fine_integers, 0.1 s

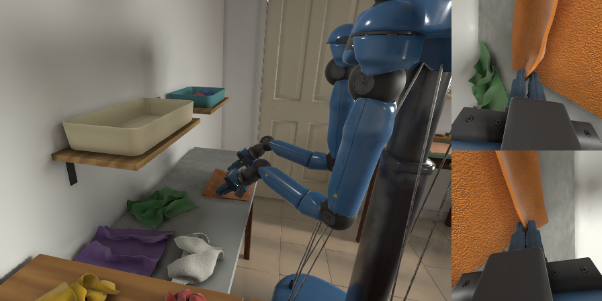R 505 -275 34, 75 17 -64, 65 0 76, 6. L 505 -53 32, 75 -17 -64, -65 0 -76, 9. Base. Camera 280 887 577, 20 -92 -35, -97 -22 2
50457,-27475,3391,16776,18174,9598,641,50495,-5286,3188,-16828,18172,-9657,891,0,0,0

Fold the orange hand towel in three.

50230,-27457,3406,16758,18160,9606,1766,50222,-5301,3272,-16759,18121,-9699,1997,2,14,1
